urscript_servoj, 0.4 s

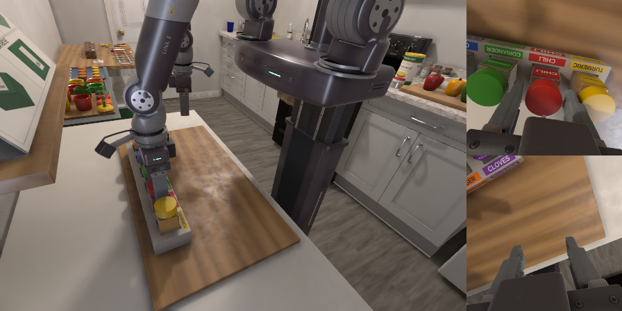R joints 7 21 51 112 0 -3 8, 297 -217 162, 0 0 -100, -26 -96 0, 59. L joints -13 47 41 68 0 24 -166, 467 93 117, 0 0 -100, 0 100 0, 57. Torso joints 871. Base. Camera 525 525 495, -43 -71 -57, -88 47 7
servoj([0.1184, 0.3682, 0.8865, 1.9474, 0.0028, -0.0609, 0.1464]) # right
rq_move(95) # right
servoj([-0.2326, 0.8123, 0.7200, 1.1935, -0.0061, 0.4159, -2.9043]) # left
rq_move(100) # left
set_torso([0.871])
set_base([0.000, 0.000, 0.0000])

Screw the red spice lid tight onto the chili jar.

servoj([0.1185, 0.3687, 0.8871, 1.9474, 0.0026, -0.0618, 0.1466]) # right
servoj([-0.2321, 0.8126, 0.7160, 1.1940, -0.0032, 0.4221, -2.5012]) # left
set_base([0.000, 0.000, -0.0003])
